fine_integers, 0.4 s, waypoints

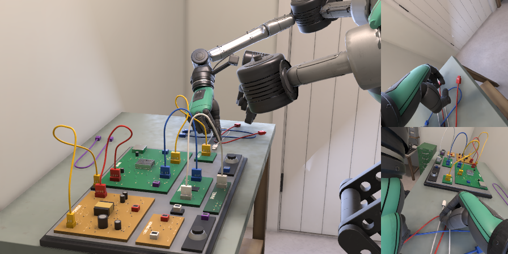R 467 -186 17, -42 7 -91, 18 98 0, 0, tips 13 39 124, 17 47 124, 6 45 63, -10 42 57, -22 42 51. L 401 -282 33, 25 -1 -97, 4 100 0, 4, tips 18 -33 106, 18 -61 108, 6 -43 74, -10 -40 66, -21 -39 60. Base. Camera 185 1162 514, 24 -91 -32, -97 -26 0
46746,-18562,1732,-2417,-26962,-485,0,1253,3917,12401,1730,4710,12430,642,4457,6339,-976,4249,5654,-2199,4201,5150,40073,-28178,3253,599,28911,-72,397,1771,-3324,10643,1816,-6092,10771,620,-4349,7444,-980,-4003,6579,-2123,-3892,5955,0,0,0

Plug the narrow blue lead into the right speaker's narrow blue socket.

46777,-18575,1679,-2416,-26966,-484,0,1668,5687,11753,2014,3094,11624,641,4428,6359,-1029,4305,5603,-2169,4202,5140,40131,-28283,1853,599,28915,-68,360,1803,-3363,10607,1813,-6134,10767,615,-4348,7453,-992,-3959,6592,-2091,-3910,6035,-6,-1,0
